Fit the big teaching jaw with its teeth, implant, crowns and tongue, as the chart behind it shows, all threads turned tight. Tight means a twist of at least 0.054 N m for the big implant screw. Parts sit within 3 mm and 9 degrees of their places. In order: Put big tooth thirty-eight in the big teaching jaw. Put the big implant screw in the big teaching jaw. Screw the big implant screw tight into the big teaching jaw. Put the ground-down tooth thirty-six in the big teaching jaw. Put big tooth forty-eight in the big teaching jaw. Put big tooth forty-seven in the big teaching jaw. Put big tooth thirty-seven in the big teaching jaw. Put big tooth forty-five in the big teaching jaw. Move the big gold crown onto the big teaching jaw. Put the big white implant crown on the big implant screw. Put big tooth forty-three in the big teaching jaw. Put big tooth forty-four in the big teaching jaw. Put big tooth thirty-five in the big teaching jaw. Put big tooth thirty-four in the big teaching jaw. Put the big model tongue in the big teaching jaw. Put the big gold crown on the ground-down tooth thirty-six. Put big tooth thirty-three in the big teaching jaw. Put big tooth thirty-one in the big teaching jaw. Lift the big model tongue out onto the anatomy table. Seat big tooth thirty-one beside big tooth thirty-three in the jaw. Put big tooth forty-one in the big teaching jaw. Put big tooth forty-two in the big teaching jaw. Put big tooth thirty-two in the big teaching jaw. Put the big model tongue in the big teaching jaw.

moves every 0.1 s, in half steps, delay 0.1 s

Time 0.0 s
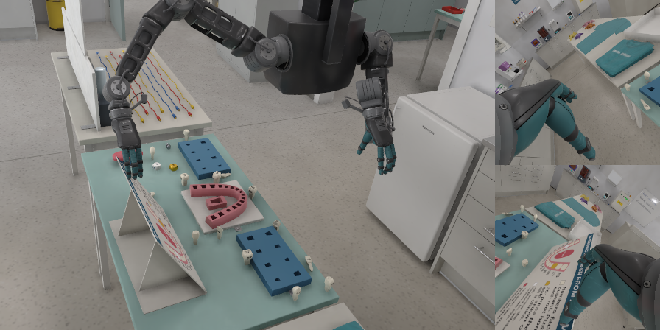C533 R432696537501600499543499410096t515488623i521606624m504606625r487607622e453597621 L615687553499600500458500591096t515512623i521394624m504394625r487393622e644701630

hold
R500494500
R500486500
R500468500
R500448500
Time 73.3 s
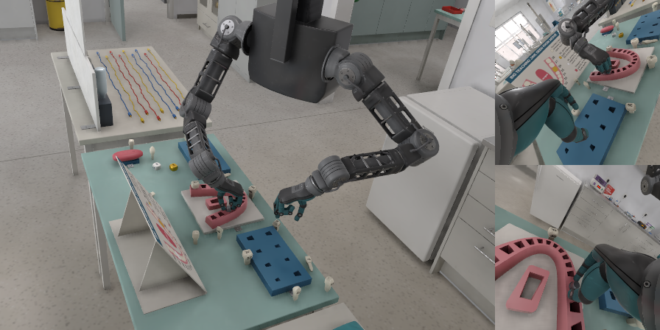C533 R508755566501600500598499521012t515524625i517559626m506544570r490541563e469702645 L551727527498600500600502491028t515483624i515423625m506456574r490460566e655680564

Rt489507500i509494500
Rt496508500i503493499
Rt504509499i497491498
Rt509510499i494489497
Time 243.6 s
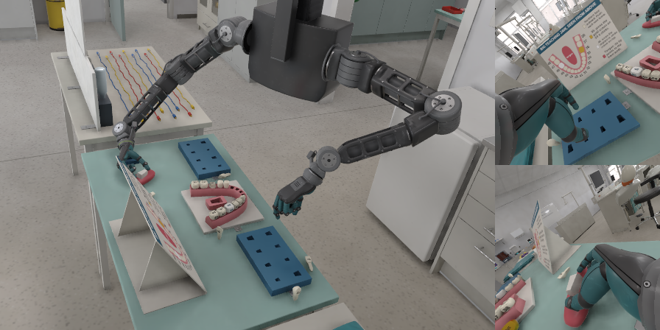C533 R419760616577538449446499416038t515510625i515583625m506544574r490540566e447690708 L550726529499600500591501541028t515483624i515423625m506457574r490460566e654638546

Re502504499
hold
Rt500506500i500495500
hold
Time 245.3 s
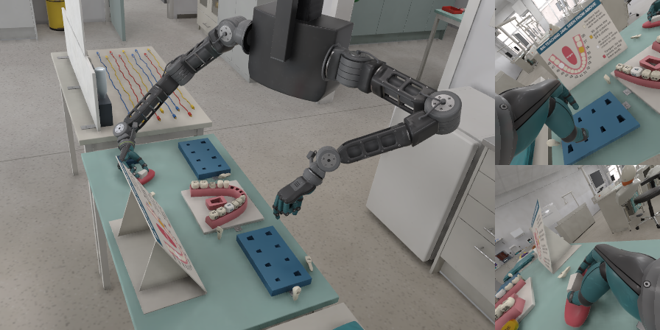C533 R420760616577538449446499416021t515521624i515570625m506544570r490541562e448690708 L550726529499600500591501541028t515483624i515423625m506457574r490460566e654638546

Rm500500497r500500497
Rm500500497
R500498500m500500497r500501497
R500492500
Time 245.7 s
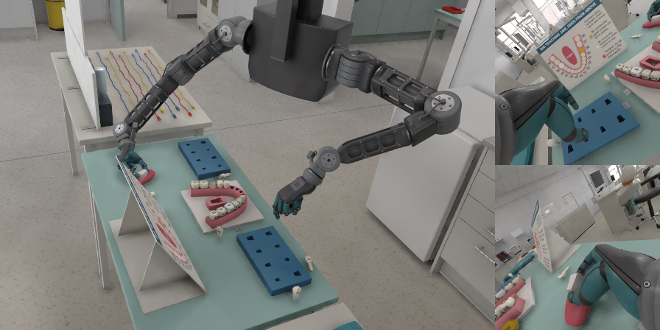C533 R420760616577538449446499416021t515521624i515571625m506544567r490541559e448690708 L550726529499600500591501541028t515483624i515423625m506457574r490460566e654638546

R500482500t502518496m500500497r500501498
R498468501501498502500e502492521
R498458501503494505500m500501498r500501499e502488526
R503458501506488512500e495482525
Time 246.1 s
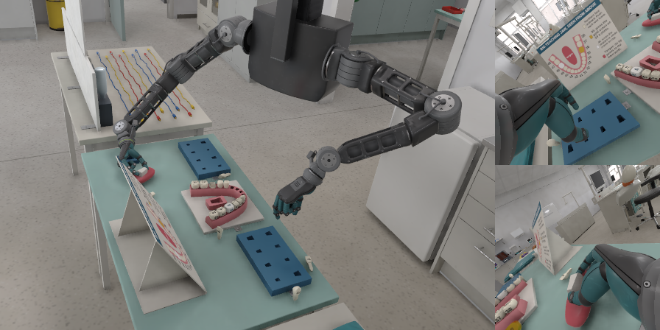C533 R420757616577539450446499416021t514521624i515571625m507544564r490542557e448689711 L550726529499600500591501541028t515483624i515423625m506457574r490460566e654638546

R504464500510482520500
R506476499514472531500
R508486498517464538500
R512492496516460546500
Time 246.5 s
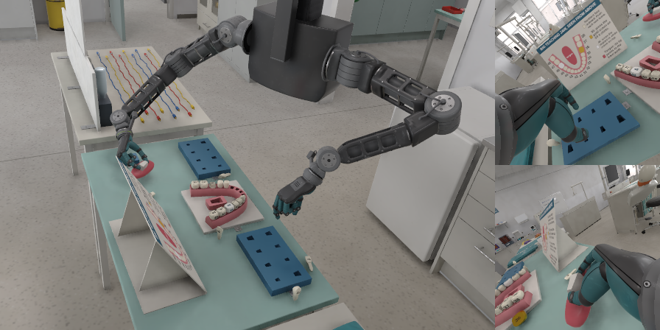C533 R421750617576557467461498408021t514521624i515571625m506545563r490543556e442681714 L550726529499600500591501541028t515483624i515423625m506457574r490460566e654639546

R514494497514458549500
R515496499510458551500
R515496499507460550500
R516496501502460548500
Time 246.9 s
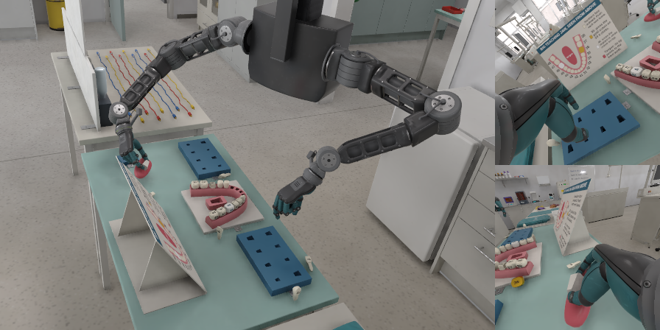C533 R423750617556583493491498400021t514521624i515571625m506545563r490543556e437673714 L550726529499600500591501541028t515483624i515423625m506457574r490460566e654639546

R516496501499462547500
R519498502495462547500
R520498504491460549500
R521500505487458549500
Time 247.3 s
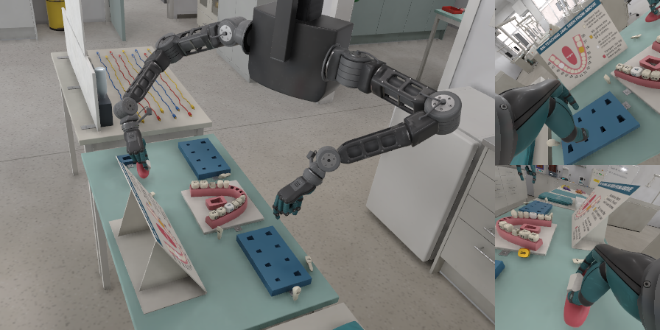C533 R425750618528596503517498401021t515521624i515571625m506545563r490543556e436669716 L550726529499600500591501541028t515483624i515423625m506457574r490460566e654639546

R519500506484458548500
R519502506480458546500
R518502509477460543500e496462518
R518502509473460540500
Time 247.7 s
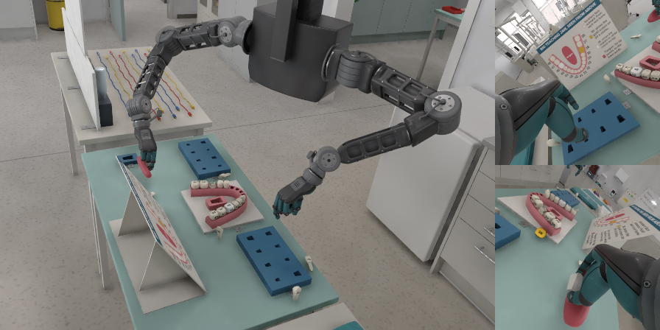C533 R429751619488599492550499413021t515521624i515571625m506545563r490543556e435661721 L550726529499600500591501541028t515483624i515423625m506457574r490460566e654639546

R513502509472462539500
R515504508470464533500
R515504508471464531500e523510529
R514506506468464530500e555550546
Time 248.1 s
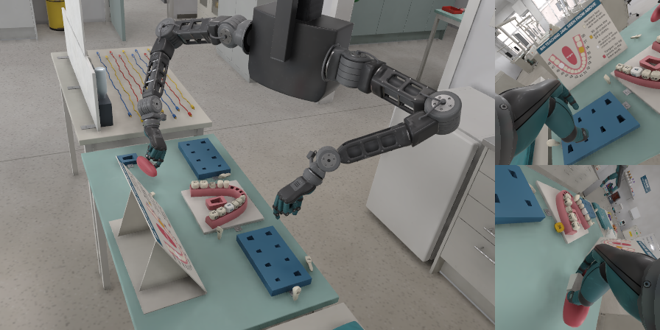C533 R431751620470590469569498428021t515521624i515571625m506545563r490543556e435656724 L550726529499600500591501541028t515483624i515423625m506457574r490460566e654639546

R513508509466464526500e588584554
R508508512463464525500e608598549
R506510512461464524500e614602530
R505516511463466523500
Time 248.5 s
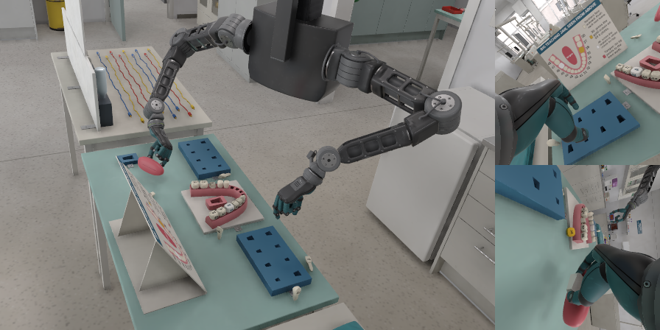C533 R433752621466570437587498451021t515521624i515571625m506545563r490543556e457677735 L550726529499600500591501541028t515483624i515423625m506457574r490460566e654639546

R505524506471472517500
R503532501479482511500
R499540498489490505500e532546475
R500542500496496502500e528540475
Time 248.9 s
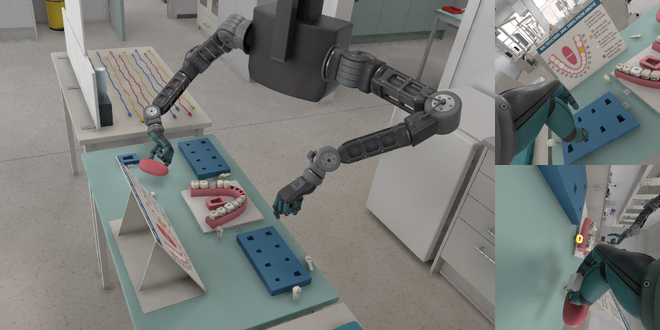C533 R434757622472552419594500467021t516521624i515571625m506545563r490543556e468689731 L550726529499600500591501541028t515483624i515423625m506457574r490460566e654639546

R500532500e524530481
R500518500e519518488
hold
hold
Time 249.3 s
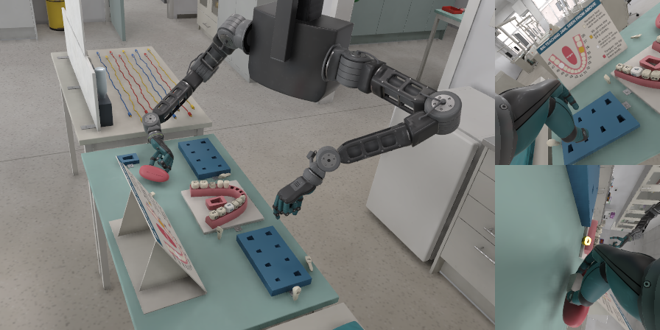C533 R434763621473551418595500468021t516521624i515571625m506545563r490543556e471694729 L550726529499600500591501541028t515483624i515423625m506457574r490460566e654639546

hold
R500500500
hold
R500504500
R500506500e511510495
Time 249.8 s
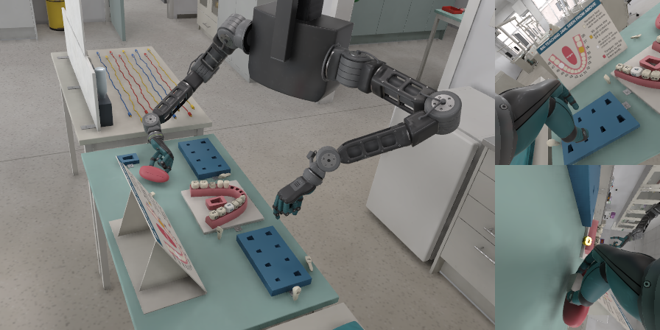C533 R434763621473551419595500468021t516521624i515571625m506545563r490543556e472694728 L550726529499600500591501541028t515483624i515423625m506457574r490460566e654638546

R500508500e516514492
R500510500e515514490
R500510500e515514490
R500510500e517514489
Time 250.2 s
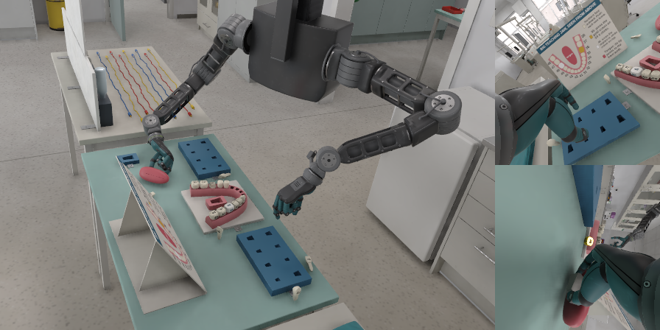C533 R434765621473551419595500468021t516521624i515571625m506545563r490543556e475697726 L550726529499600500591501541028t515483624i515423625m506457574r490460566e654638546

R500500500t500517496e500500500
hold
hold
hold
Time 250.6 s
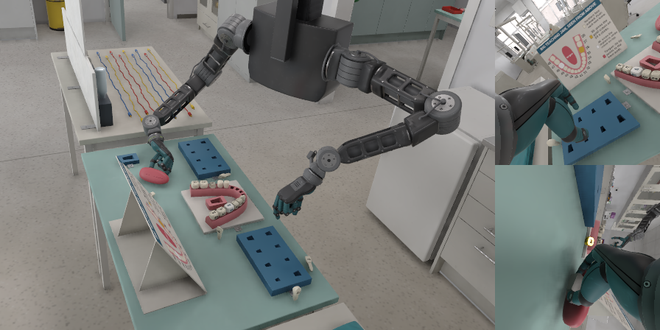C533 R434765621473551419595500468021t515521624i515571625m506545563r490543556e475697726 L550726529499600500591501541028t515483624i515423625m506457574r490460566e654638546

hold
hold
Rt499516497i502484496
Rt500507499i501493499
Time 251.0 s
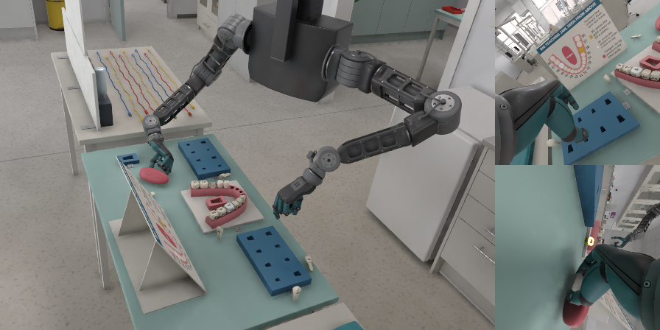C533 R434765621473551419595500468021t515521624i515571625m506545563r490543556e475697726 L550726529499600500591501541028t515483624i515423625m506457574r490460566e654638546

Rt500499500i500501500
Rt500498500i500503500
Rt500496500i500504500
Rt500493500i500508500m500499504r500499503
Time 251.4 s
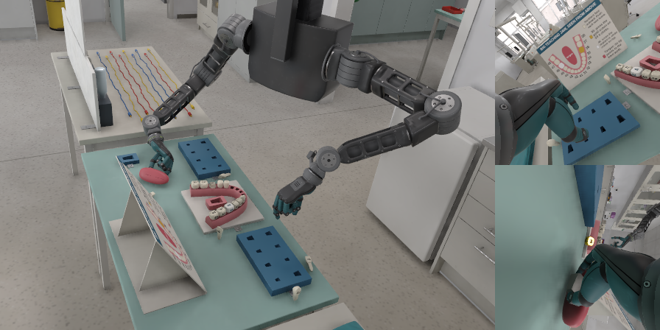C533 R434765621473551419595500468025t515519624i515573625m506545563r490543556e475697726 L550726529499600500591501541028t515483624i515423625m506457574r490460566e654638546

Ri500506500m500499506r500499505
Rt500498500m500500507r500499505
Rm500500506r500499506
R502498504m500500505r500499505
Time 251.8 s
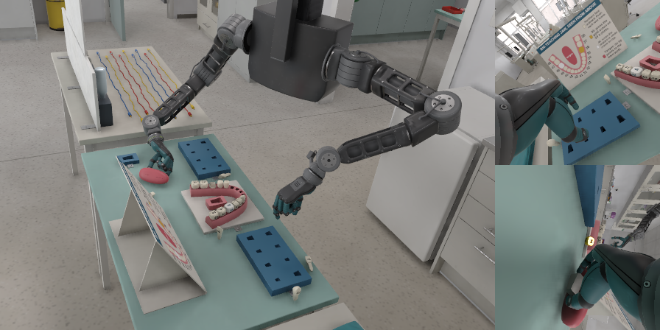C533 R434765621473551419595500468033t515514624i515580625m506544569r490541561e475697726 L550726529499600500591501541028t515483624i515423625m506457574r490460566e654638546

R505494511
R508486521m500500502
R510476529
R509462531
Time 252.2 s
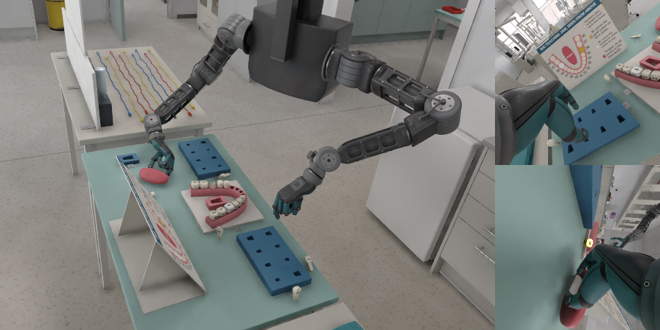C533 R435764624473551419595500468032t515514624i515580625m506543573r490540566e476696728 L550726529499600500591501541028t515483624i515423625m506457574r490460566e654638546

R508446529
R505434520e502462539
R502428508e497464533
R501440502498500501500e497472524
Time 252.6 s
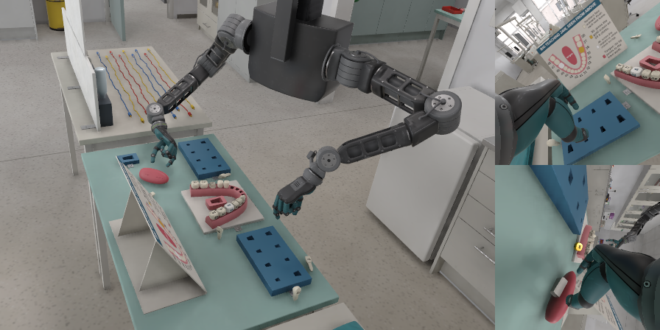C533 R437753630472552419595500468032t515514624i515580625m506543574r490540566e478689737 L550726529499600500591501541028t515483624i515423625m506457574r490460566e654638546

R502460499
R502480499
R500492500
hold
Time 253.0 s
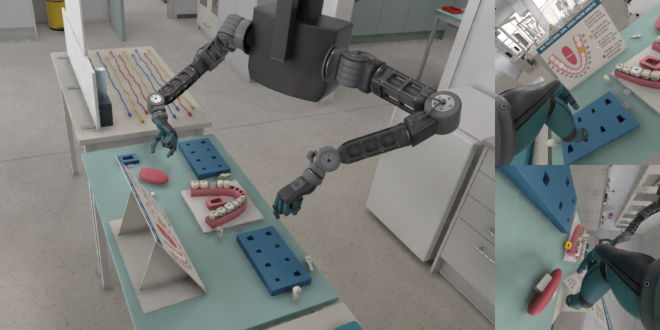C533 R437744630472551419595500468032t515514624i515580625m506543574r490540566e477685740 L550726529499600500591501541028t515483624i515423625m506457574r490460566e654639546

hold
R497498495510500497500t500502500i500497500
R495496487521500492500t500505500i500495500
R491490478536500486500i500495500
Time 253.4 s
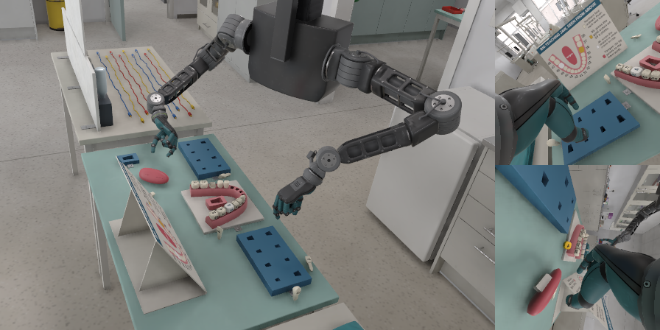C533 R437743629473555421595500468031t515515624i515578625m506543574r490540566e473682740 L550726529499600500591501541028t515483624i515423625m506457574r490460566e654638546

R490488471549500482500t500504500i500495500e379440474
R489488470554500482500t500504500i500495500e370434456
R487490471551500481500t500504500i500494500e389450440
R488492472551502481500t500504500i500494500e423488431
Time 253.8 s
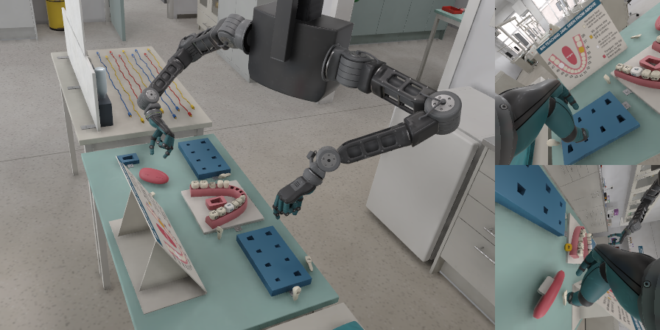C533 R436742625480578441595500468023t515520624i515573626m507543574r490540566e454673735 L550726529499600500591501541028t515483624i515423625m506457574r490460566e654639546

R488494472551502481500t500504500i500494500e457534423
R489498470551502481500t500504500i500494500e477564411
R491502469551500481500t500504500i501494500e488572401
R492514471544500485500t500504500i501494500e490556404
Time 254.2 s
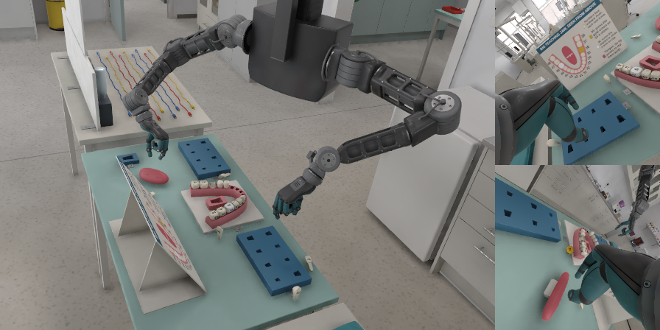C533 R434742620492596474594499467015t515525624i515565626m507543574r490540566e443677719 L550726529499600500591501541028t515483624i515423625m506457574r490460566e654639546

R494528479533500490500t500504500i501494500
R497538490520500495500t499505500i500494500
R500540496t499505500i500494500
R502532499t500505500i501494500
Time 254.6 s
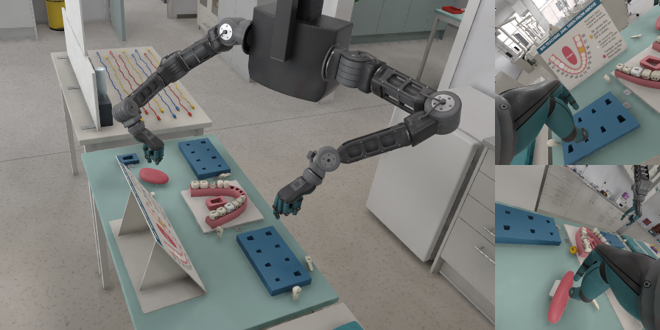C533 R433747616500600498594499467006t515529624i516558626m507543574r490540566e441686703 L550726529499600500591501541028t515483624i515423625m506457574r490460566e654638546

R500520500t500505500i501494499
Rt500505500
Rt500505500
Rt500505500
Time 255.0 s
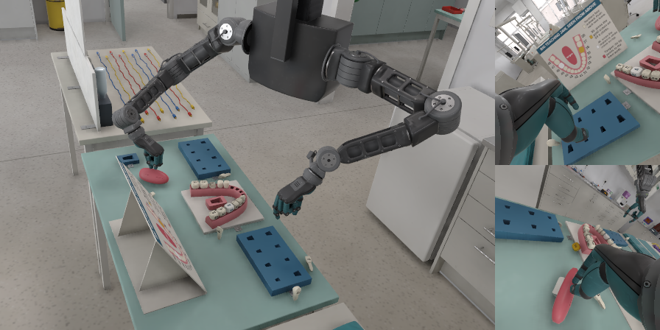C533 R433752616501600499594499467000t515536625i517551625m507543574r490540566e442688701 L550726529499600500591501541028t515483624i515423625m506457574r490460566e654638546

Rt500506500
R500500500t500502499
R500504500t501507497i501493498m500500499r500500499
R500506500t501505498i501494499m500500497r500500497
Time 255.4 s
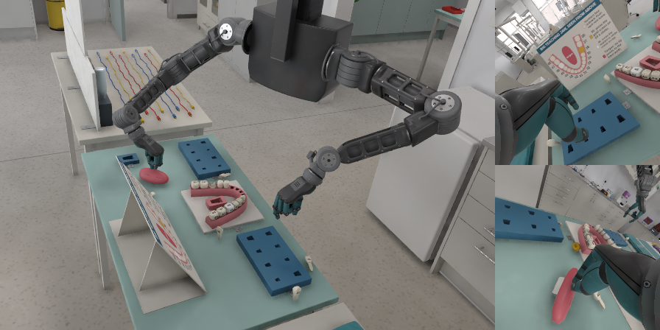C533 R433752616501600498594499467000t515539625i517552625m507543574r490540566e442688701 L550726529499600500591501541028t515483624i515423625m506457574r490460566e654638546

R500506500
R500506500m500500497r500500497
R502508499i500497499m500500497r500501498
R502508499i500499500m500500499r500500499
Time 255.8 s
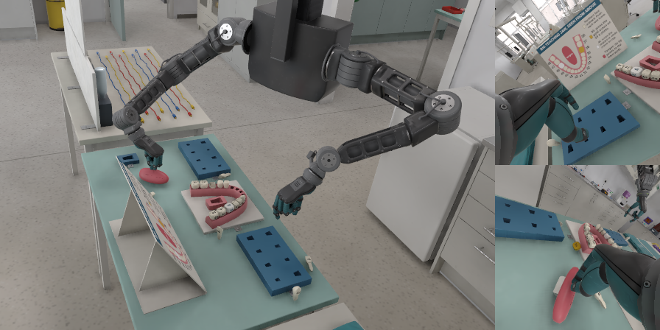C533 R433753616500600498594499467000t515539625i517549625m507544571r490540563e443688701 L550726529499600500591501541028t515483624i515423625m506457574r490460566e654638546

R500500500t501508498i500497499m500500501r500500501
Rt502515495i502488495m500500501
Rt502520493i503482493m500500497r500501498
Rm500500497r500500497
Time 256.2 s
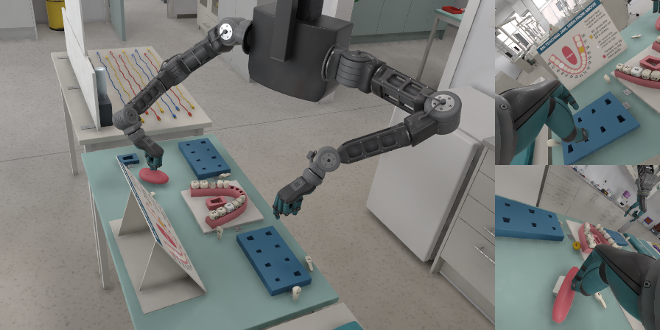C533 R433753616501600498594499467000t515540624i517550625m507544570r490541562e443688701 L550726529499600500591501541028t515483624i515423625m506457574r490460566e654638546

Rt503518493i503483493m500500497r500500497
Rt501502500i499501500r500500499
Rm500500503r500500502
Rm500500505r500500504
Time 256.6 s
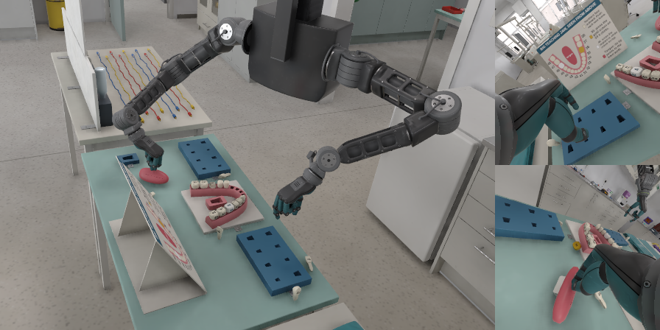C533 R433754616501600498594499467000t514540625i517549625m507544567r490541559e443688701 L550726529499600500591501541028t515483624i515423625m506457574r490460566e654638546

R502502504m500500505r500499505
R504502507m500500504
R503502510r500500502
R505502511r500500501
